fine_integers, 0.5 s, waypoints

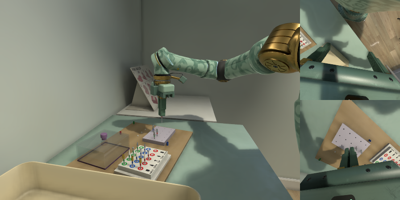R 286 -560 111, 0 -1 -100, 0 100 -1, 3. L 285 1 319, 0 0 -100, 0 100 0, 110. Base. Camera 611 65 335, -39 -89 -24, -92 40 0
28620,-56033,11076,-46,-31408,80,304,28465,98,31907,-1,-31390,1,11000,0,0,0

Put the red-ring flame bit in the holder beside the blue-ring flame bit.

39352,-41085,11380,-34,-31388,21,19,28503,109,31897,-2,-31391,11,11000,5,7,0
